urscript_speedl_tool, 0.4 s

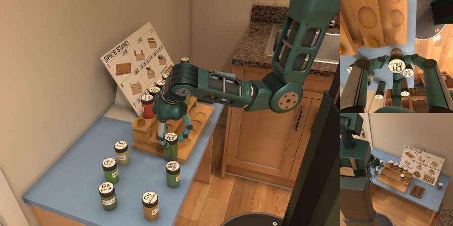R -13 562 673, 0 100 0, 53 0 -85, 37, tips 0 -26 152, 24 14 152, -23 13 152. Base. Camera 680, -2 57 82, 100 3 0

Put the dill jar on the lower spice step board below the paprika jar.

speedl(in_tool([0.085, -0.112, -0.088, 0.00, 0.00, 0.62]), a=5)
rq_move(217)
set_thumb([0.000, 0.000, 0.000])
set_index([0.000, 0.000, 0.000])
set_middle([0.000, 0.000, 0.000])
set_base([0.000, 0.000, 0.000])
